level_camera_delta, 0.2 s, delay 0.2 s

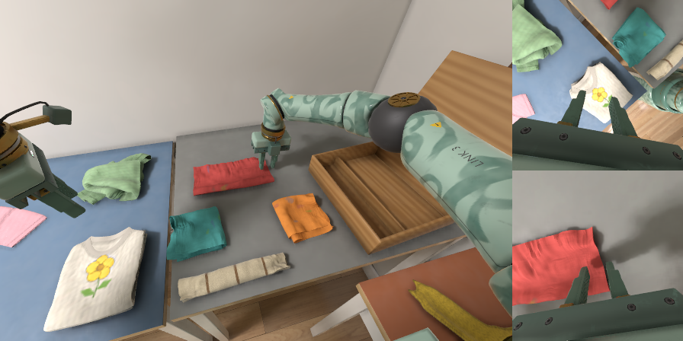R 37 474 489, -8 100 -2, 97 9 24, 29. L -332 299 214, 6 99 10, 70 3 -71, 40. Base. Head -14 46. Camera 503, 0 72 70, 100 0 0

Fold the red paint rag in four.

R500520500500500500495 L500500500 B500500500 E501500
